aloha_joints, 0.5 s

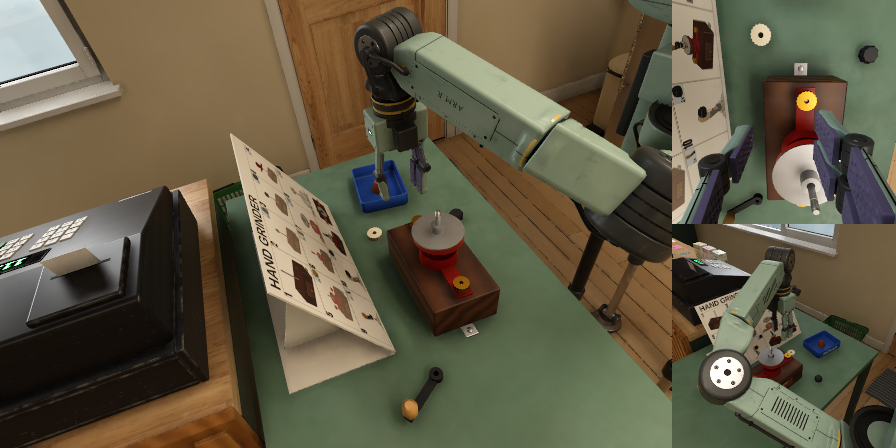R joints -27 117 69 95 60 107 24, 624 -213 202, 0 1 -100, -98 19 0, 50. Torso joints 556. Base. Camera 915 273 672, -23 -69 -69, -87 46 -17
[-0.465, 2.045, 1.203, 1.653, 1.045, 1.863, 0.410, 0.42, 0.556, 0.000, 0.000, 0.000]

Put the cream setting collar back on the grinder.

[-0.289, 1.944, 1.397, 1.660, 1.183, 1.699, 0.337, 0.42, 0.556, 0.000, 0.000, 0.000]
